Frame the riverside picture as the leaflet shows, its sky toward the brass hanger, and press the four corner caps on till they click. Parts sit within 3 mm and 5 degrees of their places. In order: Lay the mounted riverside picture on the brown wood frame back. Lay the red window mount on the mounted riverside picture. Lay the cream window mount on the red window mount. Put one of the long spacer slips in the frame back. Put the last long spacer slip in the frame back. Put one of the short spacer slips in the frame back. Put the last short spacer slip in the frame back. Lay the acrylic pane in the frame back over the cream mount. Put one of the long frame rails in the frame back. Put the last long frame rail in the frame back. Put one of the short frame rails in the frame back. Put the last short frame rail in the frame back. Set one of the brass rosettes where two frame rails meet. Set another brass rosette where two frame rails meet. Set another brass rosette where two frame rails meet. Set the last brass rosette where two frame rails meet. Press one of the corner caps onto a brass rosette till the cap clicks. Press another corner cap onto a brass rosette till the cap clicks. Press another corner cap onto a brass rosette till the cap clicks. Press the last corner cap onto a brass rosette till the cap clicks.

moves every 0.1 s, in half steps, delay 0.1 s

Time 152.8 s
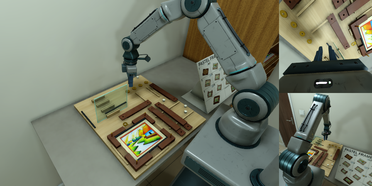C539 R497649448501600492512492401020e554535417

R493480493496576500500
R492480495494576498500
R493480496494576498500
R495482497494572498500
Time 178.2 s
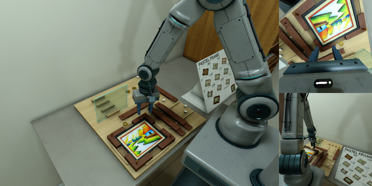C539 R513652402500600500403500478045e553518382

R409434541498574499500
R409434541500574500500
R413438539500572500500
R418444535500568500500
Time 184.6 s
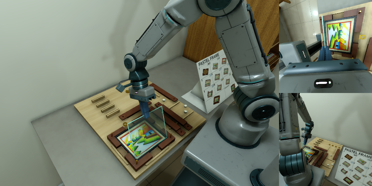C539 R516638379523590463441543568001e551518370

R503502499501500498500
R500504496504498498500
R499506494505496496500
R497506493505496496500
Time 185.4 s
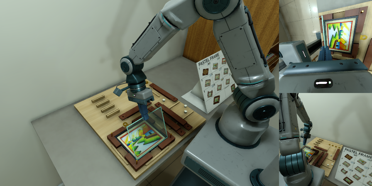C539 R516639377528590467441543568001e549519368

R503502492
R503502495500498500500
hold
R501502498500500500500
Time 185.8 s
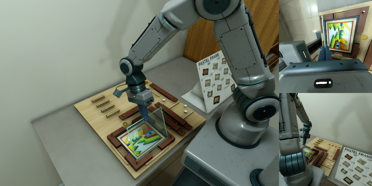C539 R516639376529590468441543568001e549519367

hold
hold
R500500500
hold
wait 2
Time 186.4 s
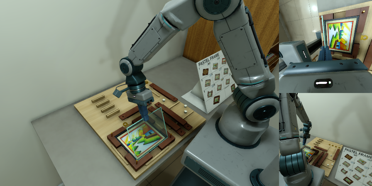C539 R516639376529590468441543568001e549519367

R500500500500500500540
R500500500500500500540
R500500500500500500526
hold
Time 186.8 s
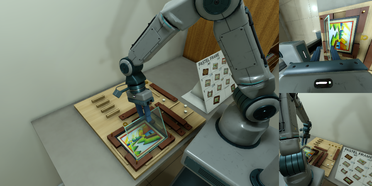C539 R516639376529590468441543568041e548519367

R499502502
R492510509
R482524520
R472538532
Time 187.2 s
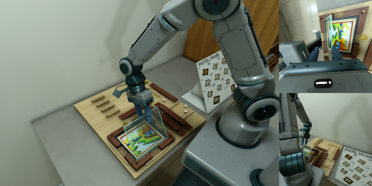C539 R515640377529590468441543568045e548520368

R466550538
R466558538
R471564534
R477568528
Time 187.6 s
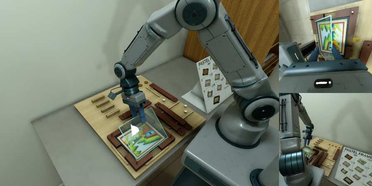C539 R508651385529590468441544568045e536531373

R479568525
R482562520
R486550517
R490540512
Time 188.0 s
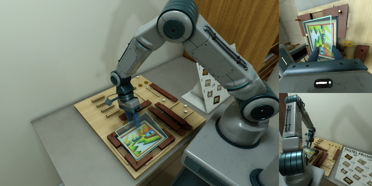C539 R505663389529590467441544568045e529539376

R491528511
R491518511
R490504512
R491488513
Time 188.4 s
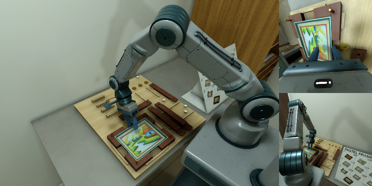C539 R502669391529590468441543568045e526545379

R489476514
R490470512
R492474509
R494484506
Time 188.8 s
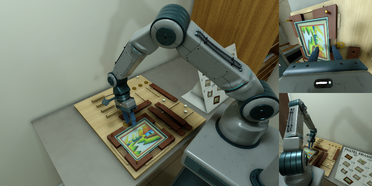C539 R500665394529590468441543568045e526544379

R499494502
hold
hold
hold
R501494503501498503503
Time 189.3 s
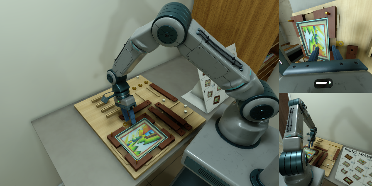C539 R500663395529590468441543568045e527543379

R502486508501496503500
R512482515500486507500
R523484520498478511500
R528484523499474513500
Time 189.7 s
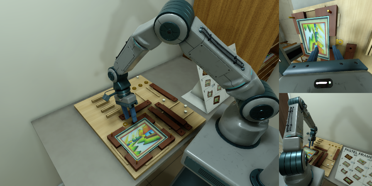C539 R501661397527591469435541564048e529541379

R528486523499472513500
R526492522499474513500
R527498520499474513500
R534502529500468514500
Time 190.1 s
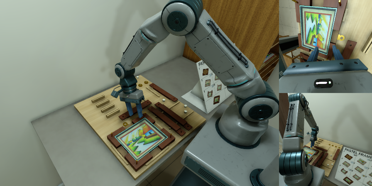C539 R506659401524593473421535551048e534535382

R541502532501460517500
R535502527500466514500
R526502519501476510500
R528502523502472511500
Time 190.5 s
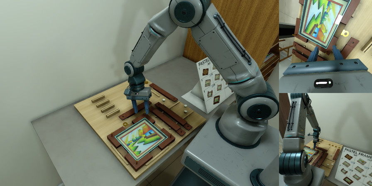C539 R514659406520595478408526530048e539531386

R539504532502462516500
R547502538502454518500
R547504538504454517500
R535502527504464512500
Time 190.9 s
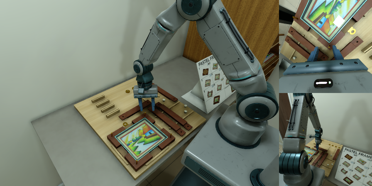C539 R521660413514598484401515505048e544527391

R526502519502474508500
R528504523502470508500
R537508531505462510500
R538508529505464510500
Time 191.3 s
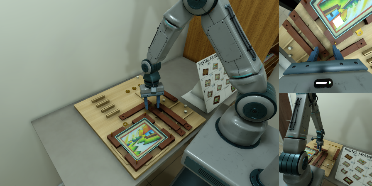C539 R527661418510599488402508482048e550525395

R531508525505470508500
R526508522505472508500
R530512524505470508500
R540522531506460509500
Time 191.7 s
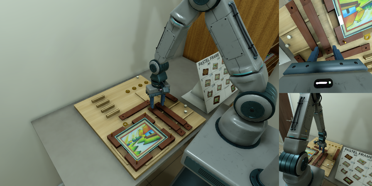C539 R534662423506600493408503461048e555524400

R548530536508454510500
R540528531509462508500
R526518519507476504500
R509508508503488502500
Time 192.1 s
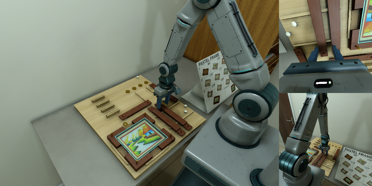C539 R542668429501600499422500438048e560525408

hold
hold
R500500500
hold
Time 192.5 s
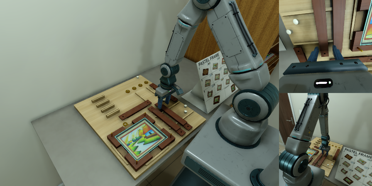C539 R542668429500600500424500435048e560526410

B495500500
B483500500
B467500500
B456500500
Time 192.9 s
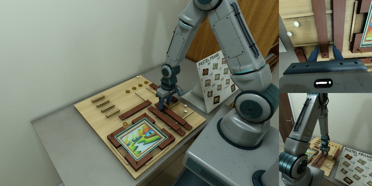C539 R545669427501600500424500435048e562526408

B455500500
B466500500
B483500500
hold
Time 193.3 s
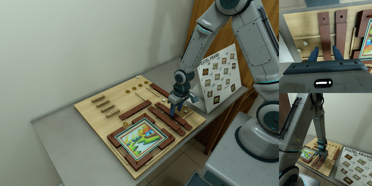C539 R558668416500600500424500435048e574526397

hold
hold
hold
hold
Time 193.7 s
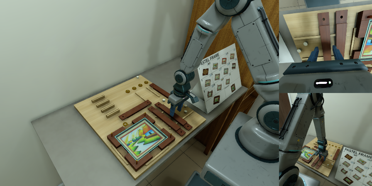C539 R557668416500600500424500435048e575526397

hold
R499500502
hold
R499502502
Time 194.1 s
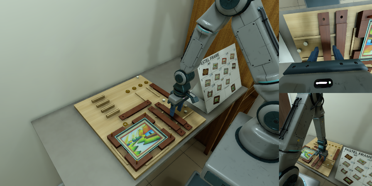C539 R557668416500600500424500435048e575526397

hold
hold
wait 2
R498512496
R497524493498498499500
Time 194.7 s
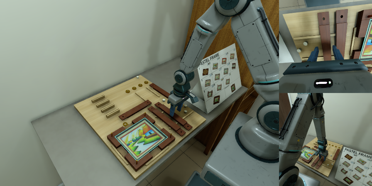C539 R557669416500600500424500435048e574526397

R498530496
R498526499
R500518500
hold
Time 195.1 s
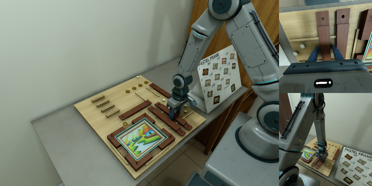C539 R557674416501600499425500434048e572530400

hold
hold
hold
R501500498500500500460
R501500498500500500460
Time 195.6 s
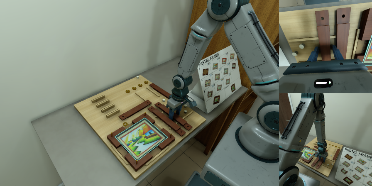C539 R556675416501600499425500434048e571531400

R500500500500500500461
hold
R500492500
R499476497500502500500
R496468495500506500500
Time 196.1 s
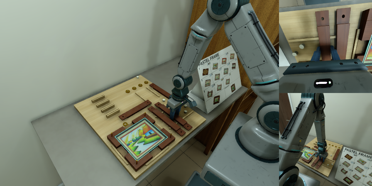C539 R556674416501600499425500434033e571530400

R494472491500508500500
R488474478500518500500
R477466459500532500500
R471464450500538500500
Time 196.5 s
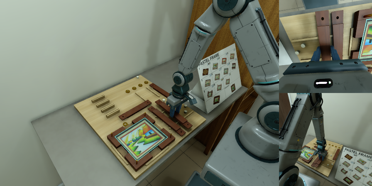C539 R555669414501600499420500440033e573526395

R473472454500536500500
R477480461499532502500
R479486463499530502500
R471486450500540500500
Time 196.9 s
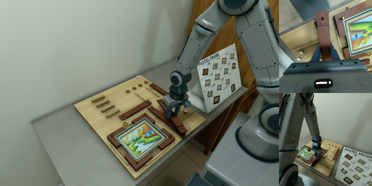C539 R550662404500600499407500464033e571521382

R457486430500556500500
R448484411500570500500
R446484403500576500500
R446486403499578502500
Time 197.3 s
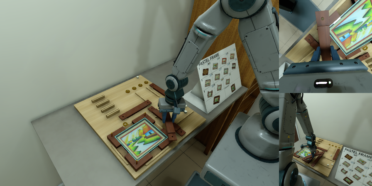C539 R542660392500600499400500497033e567519370

R445488405499576502500
R450492415497568501500
R461494432498552499500
R472498451500540500500
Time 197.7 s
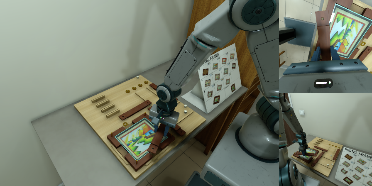C539 R531657371500600499414500552033e562520347

R480504465500530500500
R482512469500526500500
R480516468499526502500
R484518470499522502500
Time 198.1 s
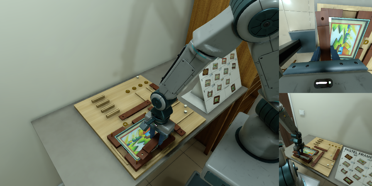C539 R526659364500600499427500569033e560523340

R490520482500516500500
R495516492
hold
hold
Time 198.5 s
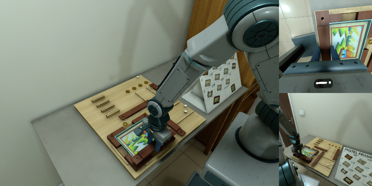C539 R524662360500600499434500575033e557525338

R502500501
hold
hold
hold
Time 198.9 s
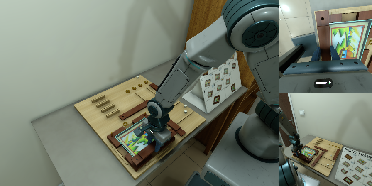C539 R525662360500600499434500575033e557525339

R501504503
R501508506501502498500
R501510506
R501508503
R500508500
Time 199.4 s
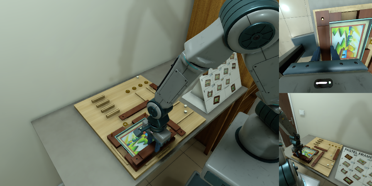C539 R525664361500600500435500576033e556526339

R500512500
R500518500
R503524499
R503524499
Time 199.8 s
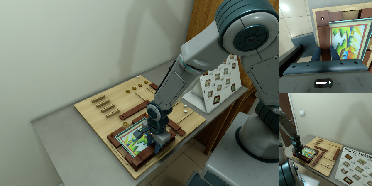C539 R525667361500600500435500576033e553528340

R504520498
R502512497
R502508497
hold
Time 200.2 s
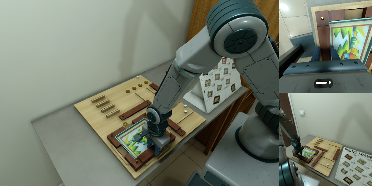C539 R525670361500600500434500576033e551530341

hold
hold
R503500499500500500514
hold
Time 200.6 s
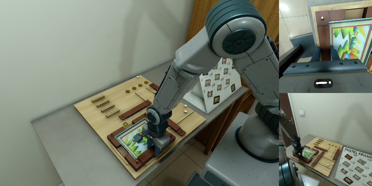C539 R525671361500600500435500576033e551530342

hold
hold
R500492500
R499478502
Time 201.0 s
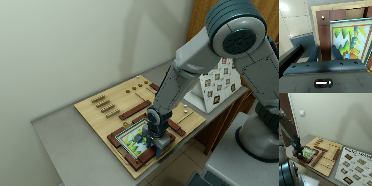C539 R525671361500600500434500576047e551530342

R502470504500496500500
R506474509500490500500
R509478520500482500500
R514478530500472500500
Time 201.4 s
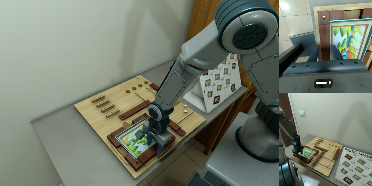C539 R526665362500600500430500571047e555526341

R516480534500470500500
R513486528500474500500
R511492526500474500500
R516496534500468500500
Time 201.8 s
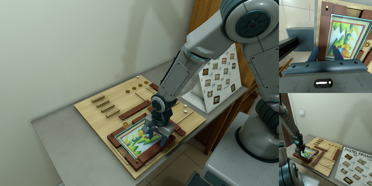C539 R528662368500600500419500558047e558524346

R518498538500466500500
R515500531500472500500
R513500528501472498500
R516500534501466498500
